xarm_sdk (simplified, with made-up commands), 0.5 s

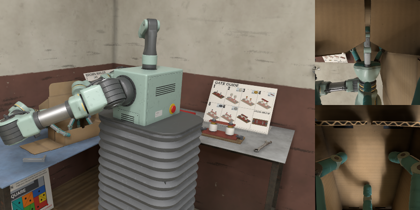R 475 -7 17, -1 0 -100, -84 54 1, 86, tips 0 -50 147, 45 26 147, -44 25 146. L 481 103 96, -4 -91 -42, 87 17 -46, 142, tips 0 93 139, 79 -48 139, -55 -32 150. Base. Camera -713 1006 590, 54 -80 -25, -82 -57 6
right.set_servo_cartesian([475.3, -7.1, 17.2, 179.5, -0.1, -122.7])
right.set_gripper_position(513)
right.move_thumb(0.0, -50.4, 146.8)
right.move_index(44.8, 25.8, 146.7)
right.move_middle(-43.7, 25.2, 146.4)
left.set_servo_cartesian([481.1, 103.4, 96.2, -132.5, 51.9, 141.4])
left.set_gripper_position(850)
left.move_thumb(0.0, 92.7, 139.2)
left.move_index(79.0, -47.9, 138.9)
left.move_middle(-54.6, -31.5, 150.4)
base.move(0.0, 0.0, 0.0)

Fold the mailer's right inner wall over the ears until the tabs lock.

right.set_servo_cartesian([474.2, -8.1, -1.4, 180.1, 0.0, -122.9])
right.set_gripper_position(543)
right.move_thumb(0.0, -53.6, 146.5)
right.move_index(37.0, 27.5, 148.4)
right.move_middle(-51.9, 31.2, 147.3)
left.set_servo_cartesian([480.3, 102.8, 95.9, -131.7, 51.7, 141.5])
left.set_gripper_position(764)
left.move_thumb(-1.0, 74.8, 146.3)
left.move_index(60.1, -29.1, 148.3)
left.move_middle(-46.2, -26.7, 151.4)
base.move(0.0, -0.1, 0.0)
